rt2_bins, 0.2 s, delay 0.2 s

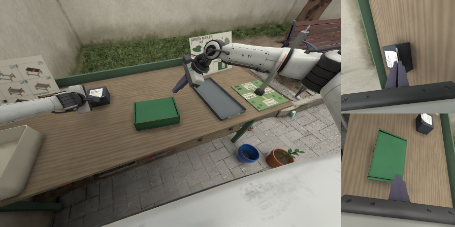R 603 -171 178, 29 45 -84, 95 -5 30, 0. L 760 294 96, 79 3 -62, -62 -2 -79, 2. Base. Camera 143 -20 563, 62 -17 -77, -26 -96 0

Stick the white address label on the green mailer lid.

0 128 128 128 128 128 128 255 128 128 128 128 128 128 253 128 128 128
